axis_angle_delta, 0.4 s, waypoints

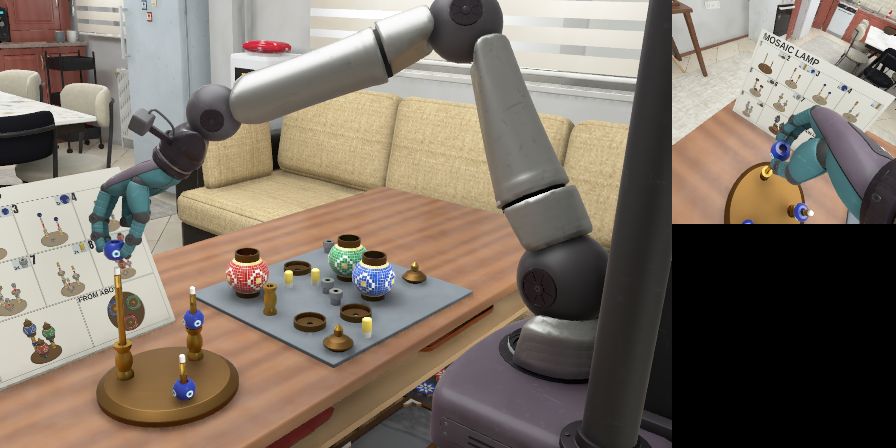R 596 285 229, -6 35 -94, 98 19 0, 25, tips 15 26 124, 24 66 125, 6 67 125, -10 43 56, -22 42 51. Base. Camera -220 772 566, 61 -73 -31, -76 -65 2

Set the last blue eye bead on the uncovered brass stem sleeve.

position: 0.0 0.0 -7.8; rotation: -0.17 -0.99 -0.01 1.6; gripper: 1.0; thumb: 0.1 1.2 -0.3; index: -0.1 -0.5 -0.1; middle: 0.0 -0.6 -0.2; ring: 0.0 0.0 0.0; little: 0.1 -0.1 0.1
base: 0.0 0.0 0.0
